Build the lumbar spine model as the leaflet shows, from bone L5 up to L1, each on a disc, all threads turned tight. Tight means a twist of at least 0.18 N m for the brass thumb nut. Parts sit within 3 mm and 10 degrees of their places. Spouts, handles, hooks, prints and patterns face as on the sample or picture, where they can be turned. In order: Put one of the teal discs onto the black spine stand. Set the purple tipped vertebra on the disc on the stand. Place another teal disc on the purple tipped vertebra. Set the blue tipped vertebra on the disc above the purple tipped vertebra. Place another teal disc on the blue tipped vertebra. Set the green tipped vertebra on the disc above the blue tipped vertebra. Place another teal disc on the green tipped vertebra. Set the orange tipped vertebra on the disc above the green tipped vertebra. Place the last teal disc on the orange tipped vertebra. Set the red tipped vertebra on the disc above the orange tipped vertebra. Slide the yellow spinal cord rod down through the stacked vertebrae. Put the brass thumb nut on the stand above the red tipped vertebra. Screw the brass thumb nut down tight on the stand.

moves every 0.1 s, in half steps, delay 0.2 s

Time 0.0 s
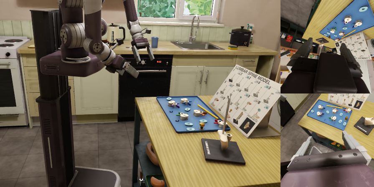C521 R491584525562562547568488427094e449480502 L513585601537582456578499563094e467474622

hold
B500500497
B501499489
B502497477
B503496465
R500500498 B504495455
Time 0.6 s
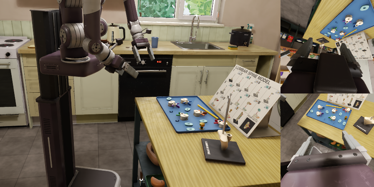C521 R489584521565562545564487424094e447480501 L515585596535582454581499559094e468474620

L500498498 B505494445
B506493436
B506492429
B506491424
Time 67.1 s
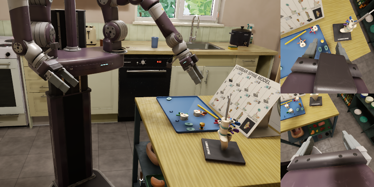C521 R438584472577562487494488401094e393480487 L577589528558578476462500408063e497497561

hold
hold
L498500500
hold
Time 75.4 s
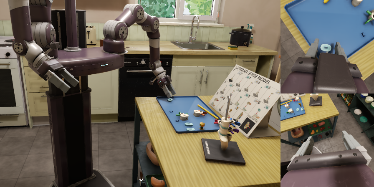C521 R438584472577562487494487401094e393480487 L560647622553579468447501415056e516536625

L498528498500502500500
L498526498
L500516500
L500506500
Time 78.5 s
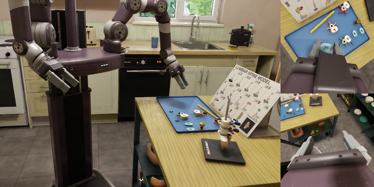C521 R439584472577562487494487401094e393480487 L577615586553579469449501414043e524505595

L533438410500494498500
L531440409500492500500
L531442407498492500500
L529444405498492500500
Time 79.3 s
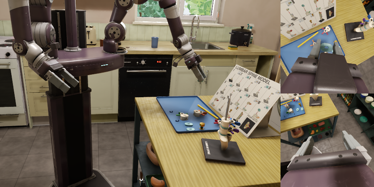C521 R439584472577562487494487401094e393480487 L590593550557578475459500409043e518490566

L520460400500486500500
L515464399500484500500
Re500500498 L511468395500482500500e469546454
L509472394500482498500
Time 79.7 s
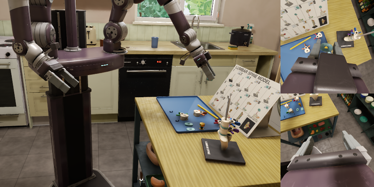C521 R439584472577562487494488401094e393480487 L595584526559579481470500404043e512494556

L511476393500480498500
L509480394500480498500
L505490398498482500500
L504496404498486500500
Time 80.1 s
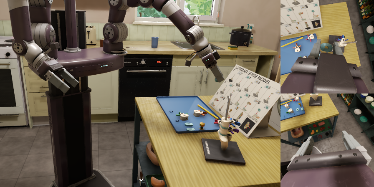C521 R438584472577562487494488401094e393480487 L597579503561579490485500401043e511502544

L508504416
L512508430500502498500
L511510448500506498500
L509508466498506498500
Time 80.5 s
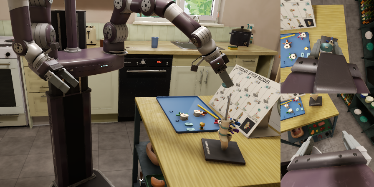C521 R438584472577562487494488401094e393480487 L598580485561579494491499400043e515510532

L506502485
hold
hold
L498498502
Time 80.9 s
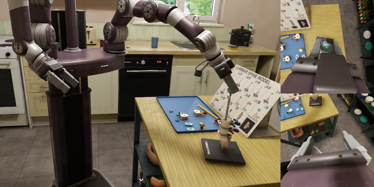C521 R438584472577562487494488401094e393480487 L600581480562578492488499401043e516513529

hold
hold
L498498502
L499498504
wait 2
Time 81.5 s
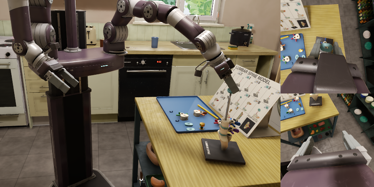C521 R438584472577562487494488401094e393480487 L600581480562578491488499401043e516513529

hold
L498500500
L498504500500502500500
L498506500
L498508502
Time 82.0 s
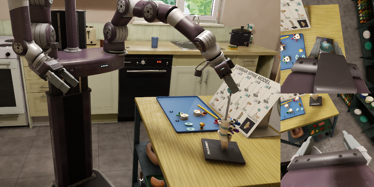C521 R438584472577562487494488401094e393480487 L600581480562578491488499401043e516514529

L498510502
L498510502
L498510500
L498508500
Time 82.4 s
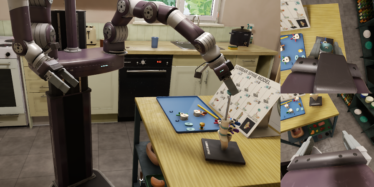C521 R438584472577562487494488401094e393480487 L600584480561578491487499401043e516515529

L498510502
L498510502
L498510502
L498508502
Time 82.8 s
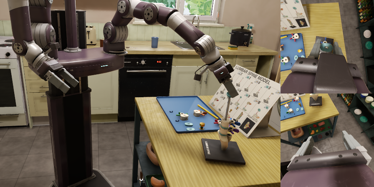C521 R438584472577562487494488401094e393480487 L600586480561578491487499401043e517516529

L498508502
L498510502
L498510500
L498508500
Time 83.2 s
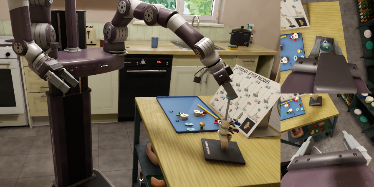C521 R438584472577562487494488401094e393480487 L600589480561578491487499401043e517518528

L498504502
hold
hold
hold
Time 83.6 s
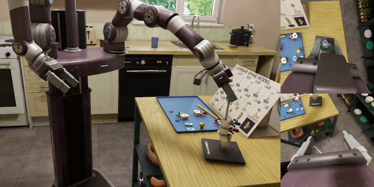C521 R438584472577562487494488401094e393480487 L600590480561578491487499401043e517518528

L498510500
L498524500
L498544500
L498556500
L498566502
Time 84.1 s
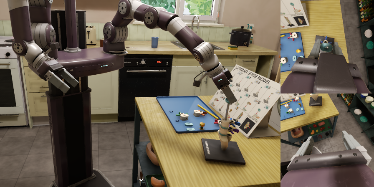C521 R438584472577562487494488401094e393480487 L600594480561578491487499401043e518522528

L498566502
L498556502
L498540502
L498524502
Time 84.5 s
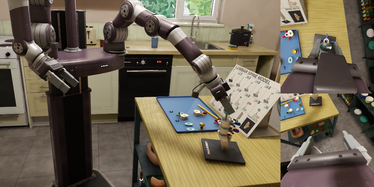C521 R439584472577562487494488401094e393480487 L600609480561579491487499401043e519531526

L498514502500500500516
L498506500
hold
hold
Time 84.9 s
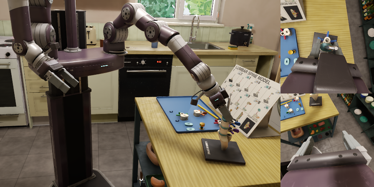C521 R438584472577562487494488401094e393480487 L600613480561579491487499401043e520534526

hold
hold
hold
hold
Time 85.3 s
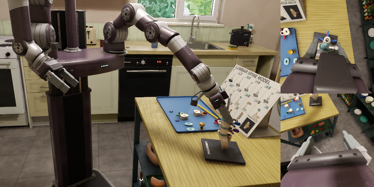C521 R438584472577562487494488401094e393480487 L600613479561579491487499401059e520535526

hold
L486492504
L473484506
L453472507
L438466515
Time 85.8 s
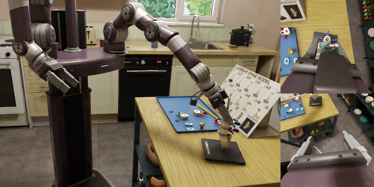C521 R439584472577562487494488401094e393480487 L596611480561578491487499401059e518532526

L433474536501506506500
L434490560502510514500
L441508583505516519500
L448520599505518523500
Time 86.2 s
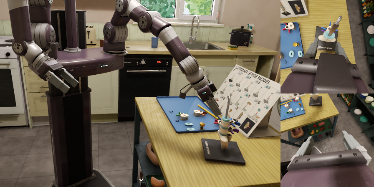C521 R438584472578562487494488401094e393480487 L583607488557582488482498402059e510521533

L449526607508520525500
L451524604508518525500
L460518587505516521500
L469514567503512518500
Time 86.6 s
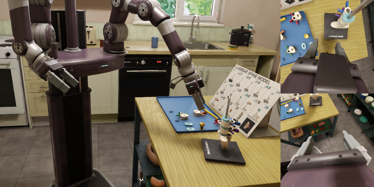C521 R438584472577562487494488401094e393480487 L574612507543589486470499405059e511510542

L472512555503510518500
L472512557504510516500
L467516576506506511500
L460520597507500507500
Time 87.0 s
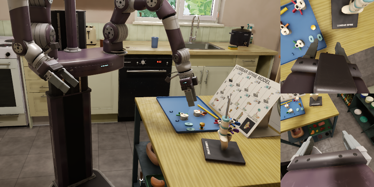C521 R438584472577562487494488401094e393480487 L568615519531594485463497407059e521501544

L455518608504490499500e495498551
Re500500500 L458518611501480492500e498502553
L462518613500474488500
L462520611498470486500
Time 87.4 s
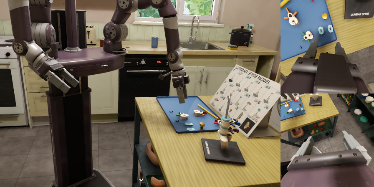C521 R438584472578562487494487401094e393480486 L560619540531594488468499405059e522499554

L461518609498468486500
L461520609500464486500
L461518607502464484500
L461518605502462484500
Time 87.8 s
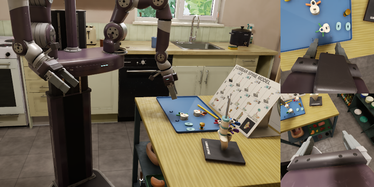C521 R438584472577562487494488401094e393480487 L553624563542591495490499400059e523503566

L464516598502462484500
L465516594502462486500
L467514592504462485500
L467514592506462485500
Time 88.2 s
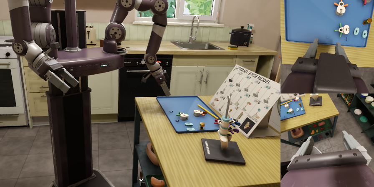C521 R438584472577562487494488401094e393480487 L545628584551586508516500401059e523510581

L467514590506462485500
L468514584506462485500
L472512573504462487500
L475510562505460491500
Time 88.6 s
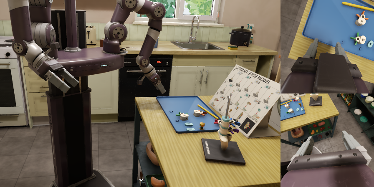C521 R438584472577562487494488401094e393480487 L538631603555580525542500409059e520518594

L479506550503460495500
L481506539502460498500
L485506535500460500500
L485506535500460500500
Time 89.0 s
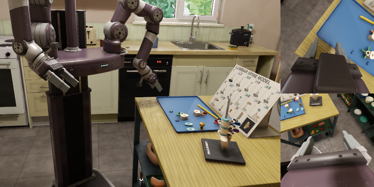C521 R438584472577562487494488401094e393480487 L533632614549577541565500424059e519521597

L485506535500460500500
L485504535500458500500
L482504531500458500500
L482504529500460500500
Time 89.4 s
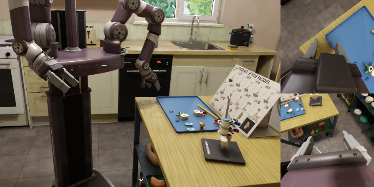C521 R438584472577562487494488401094e393480487 L530634622535577553584500446059e521522596

L482504529500460500500
L484504529500460500500
L484504529500460500500
L482504527500460500500
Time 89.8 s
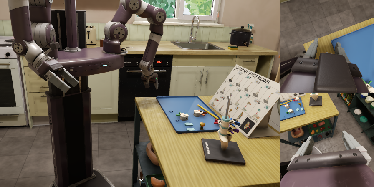C521 R438584472577562487494488401094e393480487 L525635629516578561597499475059e523522596

L481504525502460500500
L481504523502460500500
L483504523500462500500
L485502522500462500500
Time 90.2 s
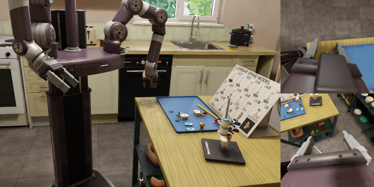C521 R438584472577562487494488401094e393480487 L522636634499577563600499504059e525523598

L483502519500460500500
L484502516500460500500
L486502514500460500500
L486500512500462500500
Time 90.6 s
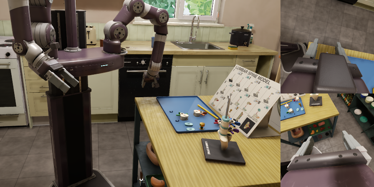C521 R438584472577562487494488401094e393480487 L519637638483578561596499528059e527523601

L485500510500462500500
L487500508500462500500
L489500506500462500500
L490500503500466502500
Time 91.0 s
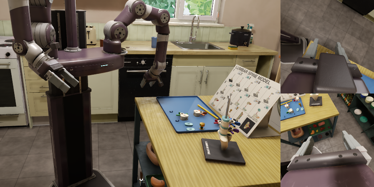C521 R438584472577562487494488401094e393480487 L516638641465578552582499557059e529524605

L492500503500476502500
L496500501500486500500
L496498499502492500500
L498498498
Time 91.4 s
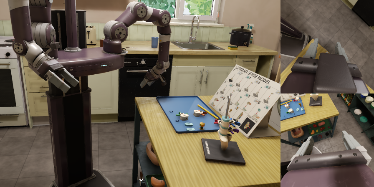C521 R439584472577562487494487401094e393480487 L515638641457578546573499569059e530525608

L500498498500500500500
hold
hold
L498498500
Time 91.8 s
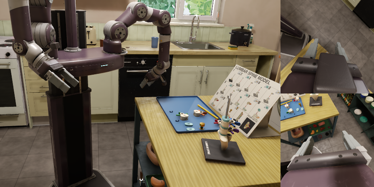C521 R438584472577562487494487401094e393480487 L515638641457578546572499569059e530525608

hold
B503501496
B510502485
B521504469
B533506454
B542507441
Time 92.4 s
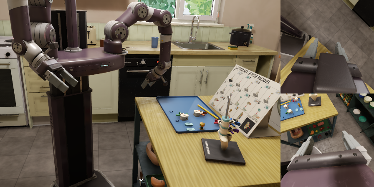C521 R437584470577562484489487401094e393480486 L521638636459578547575499566059e535525601

B548508432
B551508428
B551508428
B547507433
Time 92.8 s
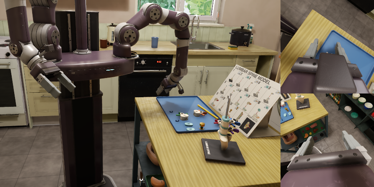C521 R436584454572562470472487405094e394480479 L548638601468578554586499551059e555525566

B541507441
B532506454
B521504469
B510502486
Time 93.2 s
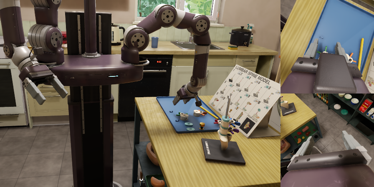C521 R430584440566562458456488411094e394480472 L566638566478577559593499536059e568525530

hold
hold
hold
hold
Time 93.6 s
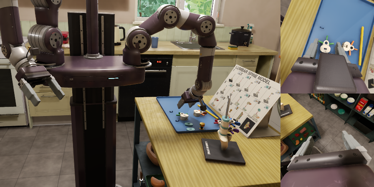C521 R429584439565562456453487412094e394480472 L568638562480578559594499533059e569525525

hold
hold
hold
hold
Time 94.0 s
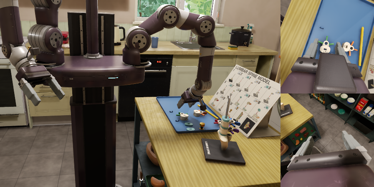C521 R429584439565562457453488412094e394480471 L569638561480578560594499533059e569525525

E501500
E516500
E544500
E578500
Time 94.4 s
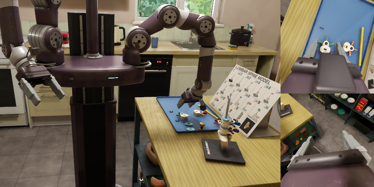C521 R429584439565562456453487412094e394480471 L568638562480578559594499533059e569525525

E605500
E614500
E604500
E575500
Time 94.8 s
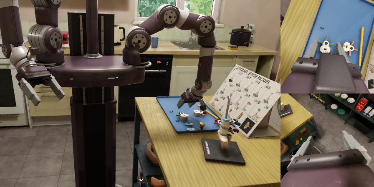C521 R429584439565562456453487412094e394480471 L568638562480578559594499533059e569525525

hold
hold
hold
hold
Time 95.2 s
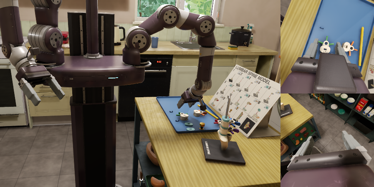C521 R429584439565562456453487412094e394480471 L568638562480578559594499533059e569525525

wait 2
L498500498500500500503
L500506496
L500512494498502498500
L501514492
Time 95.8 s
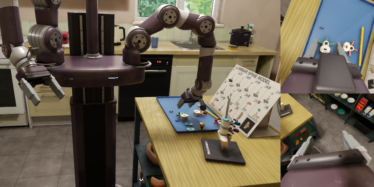C521 R429584439565562456453487412094e394480471 L569639561479578559594499533062e569526525

L501514492498502498500
L500508494
hold
hold
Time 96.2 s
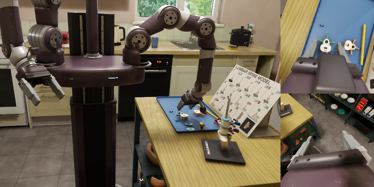C521 R429584439565562456453487412094e394480471 L569642560481579559595499532062e569528524

hold
hold
hold
L498498498
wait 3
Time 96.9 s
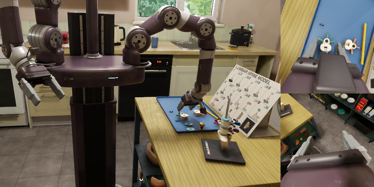C521 R429584439565562456453487412094e394480471 L569642560481579559595499532062e569528524

L498510500
L498524500
L498540500
L498546500
L498540500
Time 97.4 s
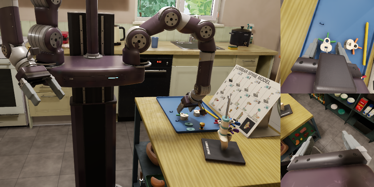C521 R429584439565562456453488412094e394480471 L569646560481579559595499532062e570533524

L500526498
L500512498
hold
L498498500
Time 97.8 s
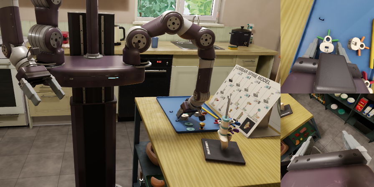C521 R429584439565562456453487412094e394480471 L569653560481579559595499532062e571539524

L498498500498500500460
L498498500500500500460
L498498500500500500460
L498498500500500500490
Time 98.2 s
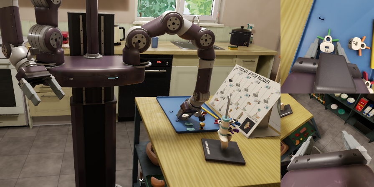C521 R429584439565562456453487412094e394480471 L569653560481579558595499532045e571539524

L498498500500500500490
L498498500500500500490
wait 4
L498484500
L500468498
L503450492500506500500
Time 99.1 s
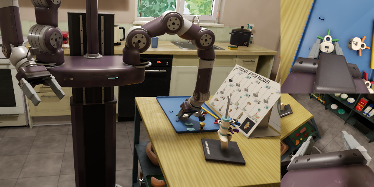C521 R429584439565562456453487412094e394480471 L569651560481579558595499532045e571538524

L507438486500514500500
L514436477500526500500
L518444467502534500500
L523450461502540500500
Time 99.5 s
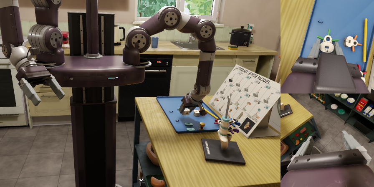C521 R429584439565562456453487412094e394480471 L571641557488579560598499522045e569527521

L523452461500540500500
L523452461500540500500
L521452461500540500500
L521452461500540500500
